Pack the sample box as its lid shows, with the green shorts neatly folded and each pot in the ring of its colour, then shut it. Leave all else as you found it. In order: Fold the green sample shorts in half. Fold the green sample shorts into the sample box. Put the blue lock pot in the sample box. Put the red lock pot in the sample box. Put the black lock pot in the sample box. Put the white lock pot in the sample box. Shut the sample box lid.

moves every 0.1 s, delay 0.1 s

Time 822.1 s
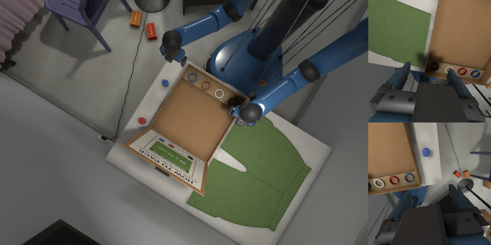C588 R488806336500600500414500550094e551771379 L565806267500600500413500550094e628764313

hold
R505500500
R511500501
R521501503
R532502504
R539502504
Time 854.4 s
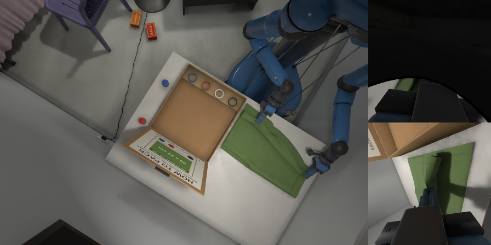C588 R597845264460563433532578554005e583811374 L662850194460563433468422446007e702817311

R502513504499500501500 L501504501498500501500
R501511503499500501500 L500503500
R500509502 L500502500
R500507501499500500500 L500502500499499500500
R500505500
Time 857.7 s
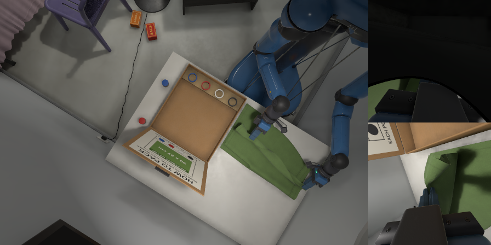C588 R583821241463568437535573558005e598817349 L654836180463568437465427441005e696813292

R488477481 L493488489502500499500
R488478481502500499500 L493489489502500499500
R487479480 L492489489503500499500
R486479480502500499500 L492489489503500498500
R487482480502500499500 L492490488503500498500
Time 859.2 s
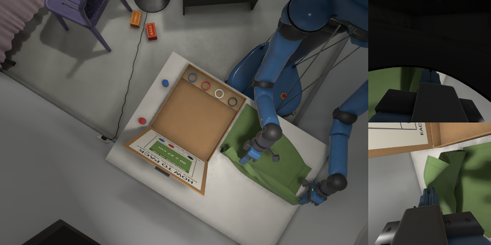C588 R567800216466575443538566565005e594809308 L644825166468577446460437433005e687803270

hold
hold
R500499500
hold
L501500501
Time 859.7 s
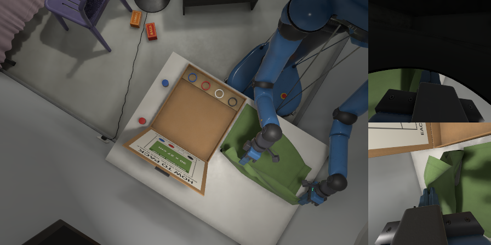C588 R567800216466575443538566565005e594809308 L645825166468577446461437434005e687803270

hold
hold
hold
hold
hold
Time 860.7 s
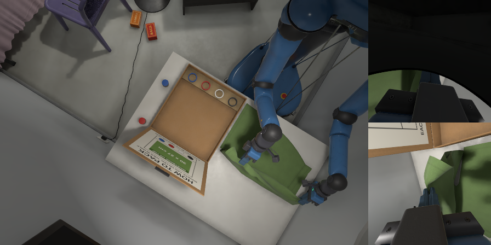C588 R567800216466575443538566565005e594809308 L645825166468577446461437434005e687803271

hold
hold
R500500502
R501501503 L501500502
R502502505 L502500503
R504504506499500500500 L503501504
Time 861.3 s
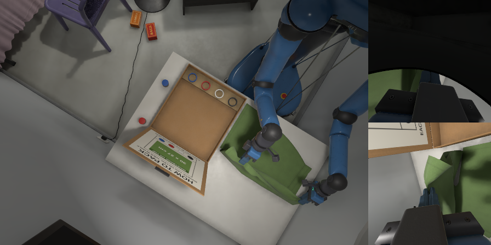C588 R567801217466575443538566565005e594810309 L645825167468577446461437434005e688803271

R505505509 L503502505
R506507511 L503503506499500501500
R507509513 L504504507
R509511514499500500500 L506505508499500501500
R510513516498501501500 L506506509498500501500
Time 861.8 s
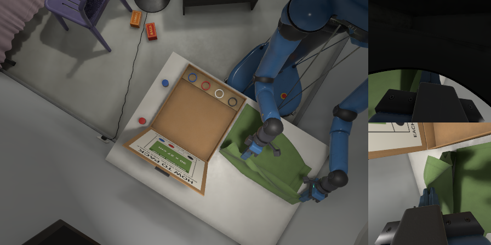C588 R571805223466574442538567564005e596813318 L647827170467576444461435434005e690806275

R510515517498501501500 L506508510498500501500
R510517518498500501500 L507509510498500501500
R511519518498500501500 L507509510498500501500
R511520518498500501500 L507510510497500501500
R511521518498500502500 L507511510497500502500
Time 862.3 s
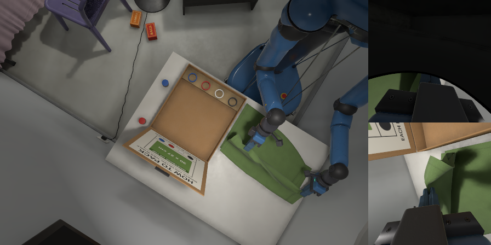C588 R577815232464571440537570561005e598817335 L651832175465573441463431438005e693810284

R511521518498500502500 L506511510498500502500
R511521519498500501500 L506511510498500502500
R511520519498500501500 L507511510497500501500
R511520518497500501500 L507510510497500501500
R511520518497500501500 L506510510497500502500
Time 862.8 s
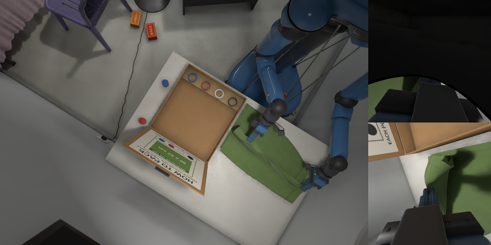C588 R582827242462567437535574558005e598817353 L654839181463569438465427441005e696814293

R511520518498500502500 L506510510497500502500
R511521518498500502500 L507510510497500502500
R511521518498500501500 L507510510
R511520518498500501500 L506511510498500501500
R511520518498500501500 L506510510497500502500
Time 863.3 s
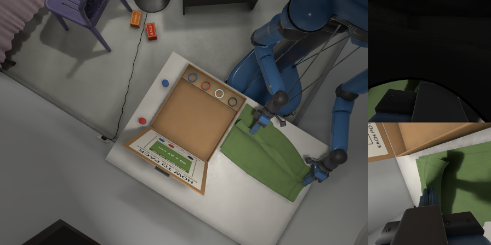C588 R588838252461564434533577554005e593814368 L657844186461565435467424444005e699816302

R511519517498500502500 L507509509497500502500
R510518516498500502500 L507509509497500501500
R509516515498500501500 L505508508498500501500
R508514513498500501500 L504507507498500502500
R507512511 L504506506498500501500
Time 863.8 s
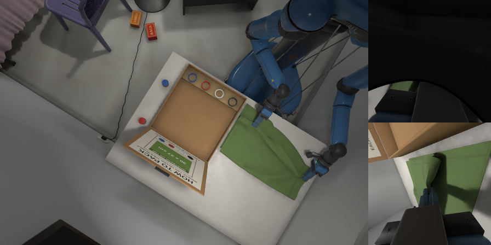C588 R594848261459560431531580551005e585811374 L660849191459561432469420448005e701817309

R506510510499500501500 L504505505
R504508508 L503504504499500501500
R503506506499500500500 L503503503
R502504504499500500500 L502502502499499500500
R502502503 L501501501
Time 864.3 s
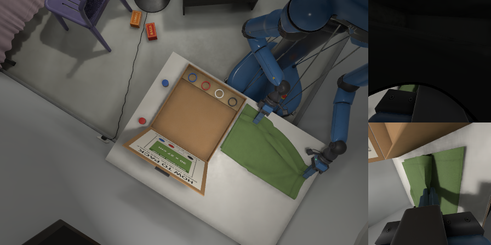C588 R596852264459558430531581550005e581810375 L662852193458559431470419449005e702817312

L500500500499500500500
R500500501
hold
hold
R500499503500500501500 L501500501
R501499505500500501517 L502500502500499501517
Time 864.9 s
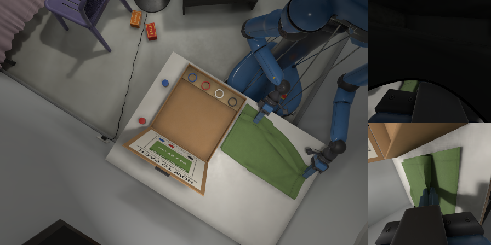C588 R596852265459558430530581550005e581810375 L662852194458559431470419450005e702817313

hold
L501499500
R499499501
L500499500
hold
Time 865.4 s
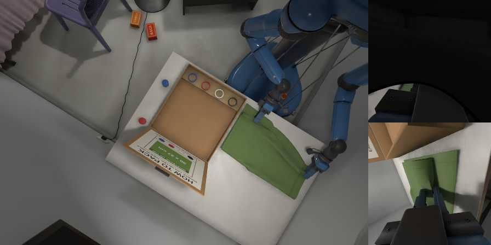C588 R596852266458558430530581550022e580810375 L662851194458558430471419450022e702817313

hold
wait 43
R500500500500500500506 L500500500500500500506
R500499500 L501499501
R501498501500500500508 L501498501500500500508
R501497502 L501497501
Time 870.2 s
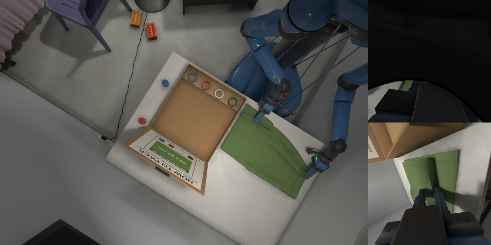C588 R597851266458558430530581550030e580810375 L662851194458558430471419450030e702817314

R501497502500500500504 L501497502500500500504
R502496503501500500500 L502496504
R504494506501500499506 L504494506501500499506
R506491509502500498500 L505491508502500498500
R507488511504500498506 L506488510504500497506
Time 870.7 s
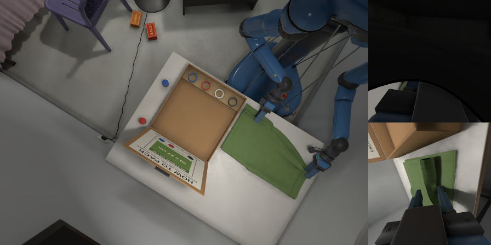C588 R598848269459560431531580551040e578809376 L664848197459560431470420448040e702817316

R508485512507500497500 L507485512506500496500
R508483512509500495504 L508483513508500495504
R507481511510500494500 L508482512510500494500
R506481509510500493500 L507481509511500494500
R505482507510500494500 L504481507511500494500
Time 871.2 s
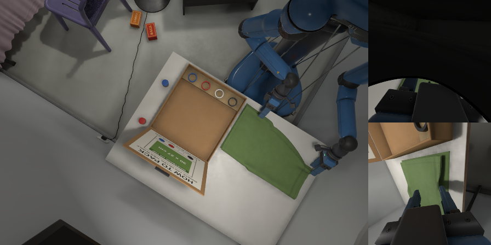C588 R602839275466574442538567564050e578810374 L668839203465574442463432437050e702817313

R503484505509500495500 L502483505510500494500
R501488502507500496500 L502488502507500495500
R500492501505500497500 L501492501505500497500
L500496501
R500498500 L500498500
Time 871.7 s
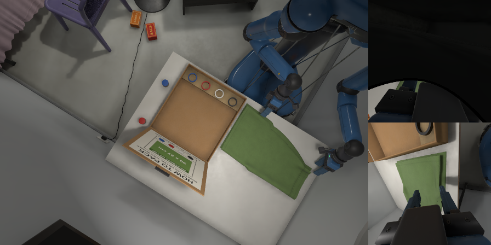C588 R603833277471582451542557571050e584812371 L669833205471582451458443429050e700816305

hold
R500500500
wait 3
L499500499
hold
L500500500
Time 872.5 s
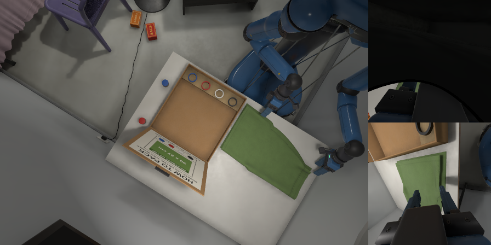C588 R603833277471582451542557571050e584812371 L669833204471582451458443429050e700816305

hold
hold
R499499499501500500500 L499500501500501499500
R498499497502499500500 L498500501500502498500
R497500494503497500500 L497501502501504497500
R496500491504495500503 L496501504501506496503
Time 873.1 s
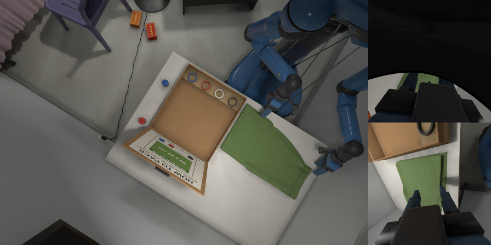C588 R602833275472583453540555573050e586813370 L668833205472583453455445430050e700816304

R493499487505492501500 L495501505501507495500
R492499484507491501504 L493502506501509493500
R491500481508490501500 L491503508501511492500
R489500479509488502500 L490503510502512491500
R489500478510487502500 L490503510502512491500
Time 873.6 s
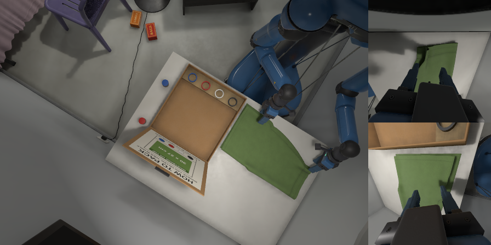C588 R598833266478589460524545586054e595816360 L664835209475588460436454439053e698816303

R489500477510487502503 L489504510502513491504
R489500476509487501500 L489504511502513491500
R489500476508487501500 L489504512502514492500
R490501475507486501500 L488504512502514492500
R491502474507486501503 L487505512503514493503
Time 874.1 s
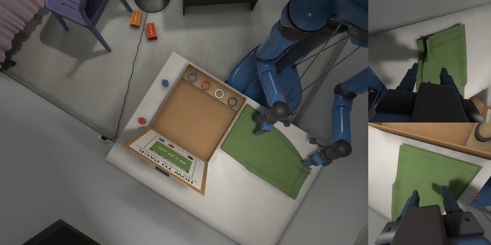C588 R592834253484594471500530595057e599817340 L658837215481593469416468457057e696816301

R492502473507486500500 L487505513503514493500
R493502472507485500500 L488505513503515493500
R493503471507485500500 L487505514503515493500
R495504471507486500503 L486505514503514494504
R496504471507486500500 L486505513503514494500
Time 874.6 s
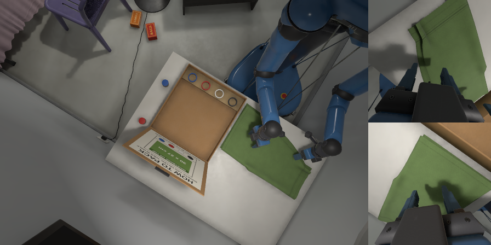C588 R588836237491598481473516595063e597814320 L650840222486597479404482480064e693815299

R497504472507485500500 L487505513503514493500
R499504473506485500500 L486505513503515494500
R501504474506486500504 L486505514503515495503
R504504473505485499500 L486505514503515496500
R507505472504485499500 L485505514503515496500
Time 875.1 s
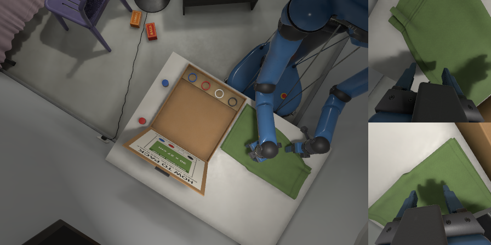C588 R588838222495599491447505585067e596807302 L642843229492599487401493508067e689814298

R511506471504485499500 L485505513503515496500
R514506470504485498504 L485505513504515496504
R515507471503485498500 L485505513504515497500
R516509473503485498500 L484506513503515497500
R515510477503486499500 L485506512503514497500
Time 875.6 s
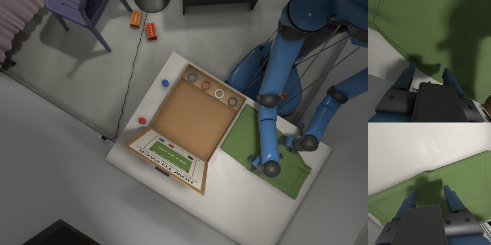C588 R596843206500600498425501566071e598796286 L634846237497600495407499536071e685813297

R513510481502488499500 L487506511503512497500
R511512486501490499500 L490505509502509498500
R508512490500493500500 L492505507502507499500
R506510494499495500500 L495504505502505499500
R504506496499497500500 L497502503
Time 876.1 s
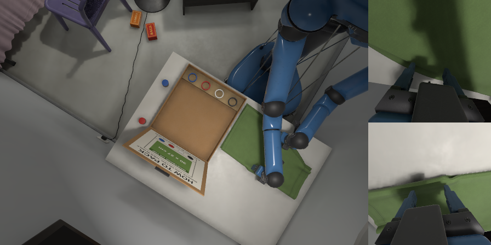C588 R601849199500600501415500553071e600788278 L628849241500600500414500551071e682812296

R502503498 L498500501500501500500
L499500500
hold
hold
R500502501 L500503499
R500505501 L499506499
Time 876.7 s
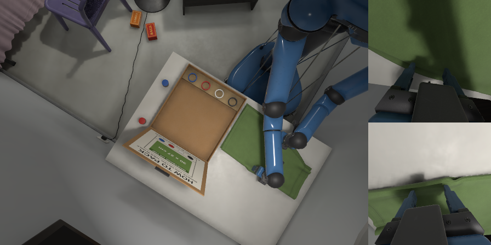C588 R602850198500600500414500552071e600788278 L628850241500600500414500552071e682812296

R500508500 L499508498
R500508500500499500500 L499508497
R500508500 L499508497
R500506500 L499506498500499501500
R501503500 L499503499
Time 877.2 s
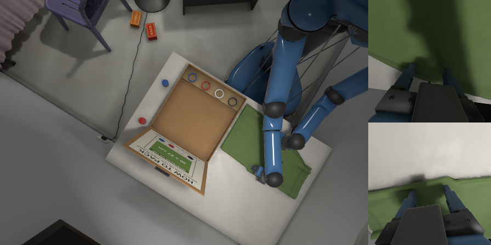C588 R602854198500600501414500551071e600788277 L627854240500600500414500551071e682812296

L500501500500500500500
hold
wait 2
L500500501
R500502500 L500502501
R500503500 L500504500
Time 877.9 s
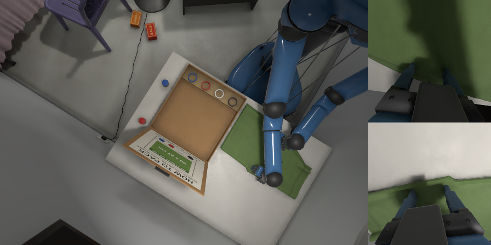C588 R602855198500600501414500551071e600787277 L627855240500600500414500551071e682812296

R500503500 L500505500
R500504500 L500506500
L500506500
R500503500 L500506500
R500504500500500500500 L500505500
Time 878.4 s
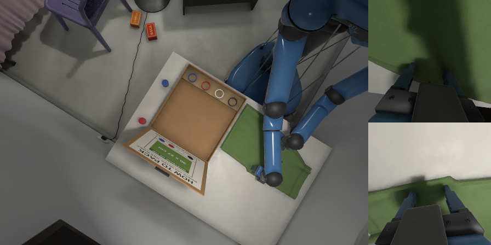C588 R602856198500600500414500551071e600787277 L627857239500600500414500551071e682812296

R500504500500500500490 L500505500501500500490
R500505500
hold
R500506501
hold
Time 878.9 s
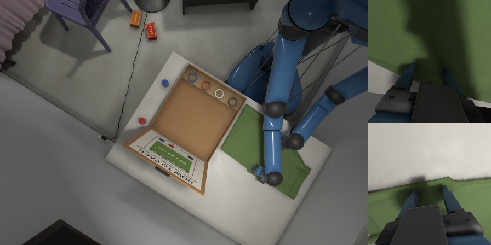C588 R602856198500600499414500551061e600787277 L627857239499600500414500551061e682812296

L501504500
R499506501501500499490 L501505500500500500490
hold
R500506501501500500500
L500505500501500499500
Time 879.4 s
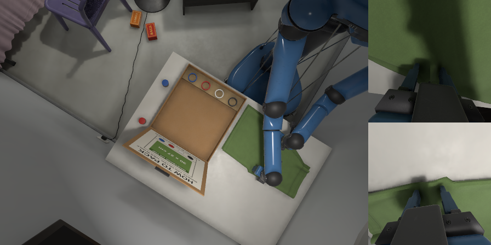C588 R602856198500600499414500551052e600787277 L627857239499600499414500551052e682812296

R500507501501500500490 L500505500501500499490
hold
R500506501501500499497 L501505500501500500497
L501506500
R499506501501500500490 L501506500501500499490
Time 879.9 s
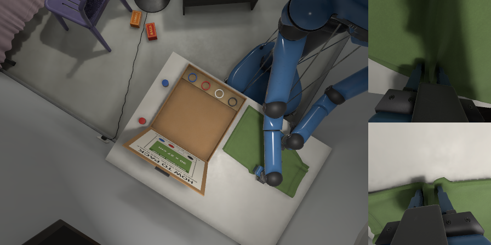C588 R602856198500600499414500551040e600787277 L627857240499600500414499551040e682812296

hold
hold
L501505500
R500507501501500499490 L501505500500500500490
hold
L501506500501500500497
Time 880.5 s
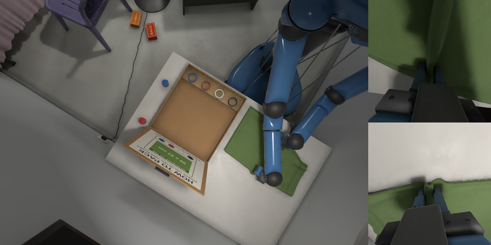C588 R602856198500600499414500551022e600787277 L627856239499600499414500551022e682812296

R500507501
R500506501501500500490 L501506500501500499490
R500507501501500500490
R499507501501500500496
hold
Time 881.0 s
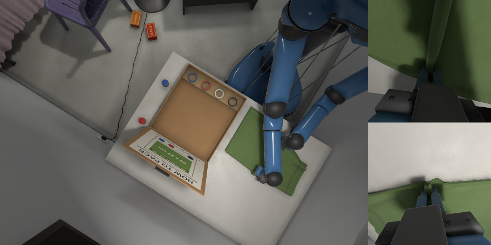C588 R602856198500600500414500551013e600787277 L627856239499600499414500551014e682812296

R500507501501500500493 L501506500501500499493
R500507501501500500493 L501506500501500499493
R499507501501500499495 L501506500501500500494
R499507501501500499495 L501506500501500500494
R499507501501500500495 L501506500501500499495
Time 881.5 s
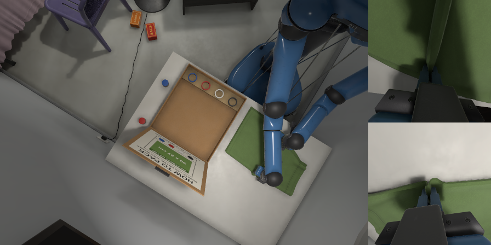C588 R602856198500600500414500551009e600787277 L627856239499600499414500551010e682812296

L501506500501500499495
L501506500501499499495
hold
R499506501
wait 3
R499505501
R499501501e500496501 L501502500e501495501
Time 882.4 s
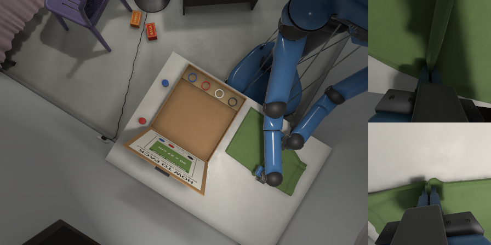C588 R602856198500600500414500551009e600787277 L627856239499600499414500551010e682812296

R499495501e500489501 L501495501e501489501
R499488500e500483500 L501489501e501483501
R500480500e500480500 L500482501e500480500
R500474501e500480501 L500475501e500479500
R500475501e500480501 L500475501e500479500
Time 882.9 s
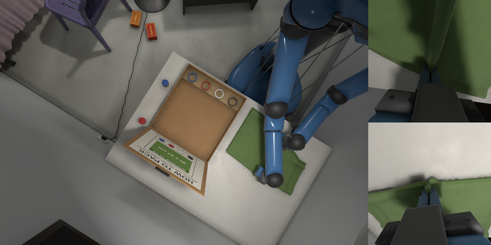C588 R602849198500600500414500551008e600779277 L627849239500600500414500551008e682804296

R500477500e500480501 L500477500e500479500
R500479500e500480500 L500479500e500480500
R500481500e500480500 L500481499e501480500
R500481500e500480500 L500481500e501480500
R500481500e500480500 L500480500e501480500
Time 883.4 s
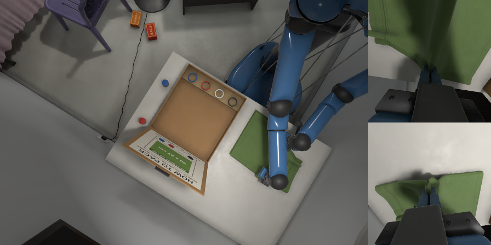C588 R602837198500600501414500551008e600768277 L627837239500600500414500551008e682792296

R500479500e500480500 L500479501e501480500
R500480500e500480500 L500480501e501480500
R500480500e500481501 L500480500e501480500
R500481500e500481501 L501482500e501480500
R500481500e500480500 L501481500e501480500
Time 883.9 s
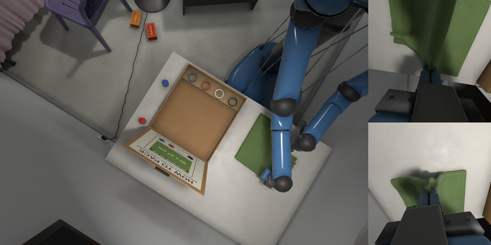C588 R602826198500600500414500551008e600757277 L627826239500600500414500551008e682782296

R500480501e500481501 L500479501e500480500
R501479501e500481501 L500479501e500480500
R500480500e500480500 L500481500e500480500
R500481500e500480500 L500481500e500480500
R500481500e500480500 L500480500e500480500
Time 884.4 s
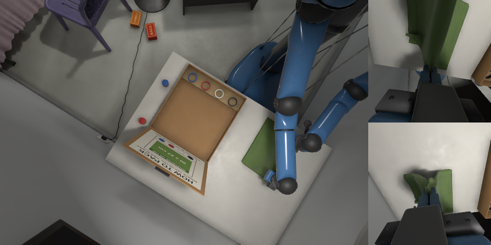C588 R602816198500600500414500551008e600746277 L627816239500600500414500551008e682771296

R500482500e500480500 L500482500e501480501
R500485500e500480500 L500486501e501481501
R500490501e500486500 L501491501e501486501
hold
L500499500
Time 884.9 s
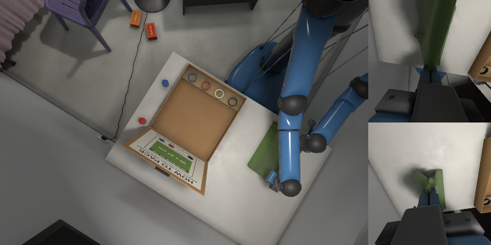C588 R602808198500600500414500551008e600738277 L627808239500600500414500551008e682763296

hold
hold
hold
hold
hold
hold
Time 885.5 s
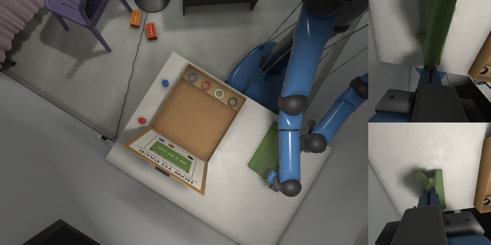C588 R602808198500600500414500551008e600738277 L627808239500600500414500551008e682763296

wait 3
R500497500499501500500 L500497500500501500500
R500495500499502500500 L501494500500502500500
R499491500 L501491500499502500500
R498488501500502500500 L501487500499502500500
R498484501500503499500 L501483499500503499500
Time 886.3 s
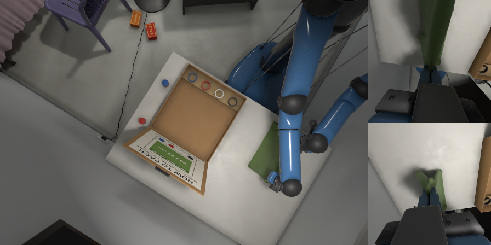C588 R602806198500600500415500553008e600739278 L627806239500600499415500553008e682763296

R498482501500503499500 L501482497500503499500
R496483500499504499500 L502483496499504499500
R495485501499505499500 L503486496499505498500
R494487501499506498500 L504488495498506497500
R494489502498508497500 L504489494498508497500
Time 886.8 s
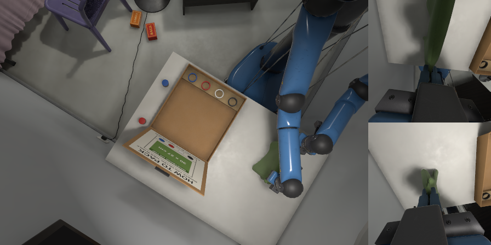C588 R600797198502600498419503559008e598740279 L628797237502600498420503559008e680762293

R493491503497510497500 L505490493497510497500
R492492504497511497500 L505491491496511497500
R491492505496512496500 L505492491496512496500
R492493505496513496500 L506493490496512496500
R492494505496513496500 L506494490495512496500
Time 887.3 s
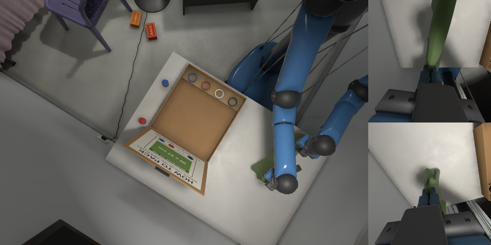C588 R595793200508599491433512574008e595746285 L631793232508599491434512574008e679761292

R492494506496513497500 L505494489495513496500
R493494506495512497500 L505494489496513497500
R494494506495512497500 L504493489496512498500
R494494506496512498500 L504493489495512498500
R495493506497512498500 L503493489495512498500
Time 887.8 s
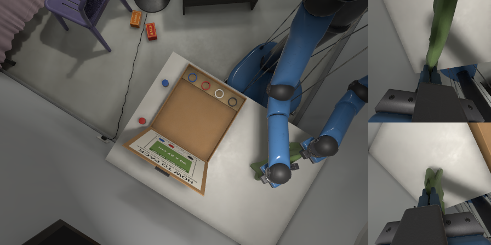C588 R591790203511597480453522586008e593751292 L634790226510598481453521586008e679761292

R495493506496512498500 L503493488496512498500
R495493507496512499500 L502493488496512498500
R496493507496512499500 L502493488496512499500
R496493507497512499500 L502493488496512499500
R497494507497512499500 L501493488496512499500
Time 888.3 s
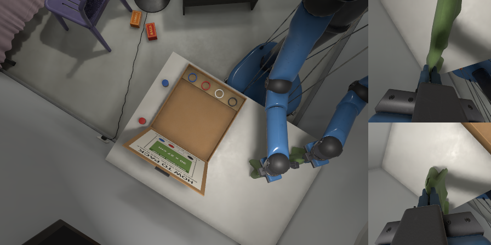C588 R589786206508595471475530592008e593755299 L635786219507596472475529592008e680761291

R497494507496512499500 L500493488496512499500
R497493507496512500500 L500493487496512500500
R498493507496512500500 L500493487496512500500
R499494507497512500500 L499494488496512500500
R499494507497512500500 L499494488496512500500
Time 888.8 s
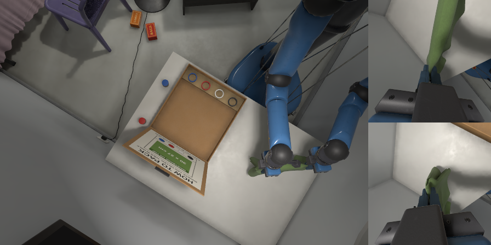C588 R587783210502593464496536593008e594759305 L635783212501593464496536593008e681761290

R500494507497512500500 L499494488497511500500
R500495507497511500500 L498494488497510500500
R500496505497510500500 L498495490497510500500
R500496505497509500500 L498496491497509500500
R501496505498507501500 L498496492498508500500
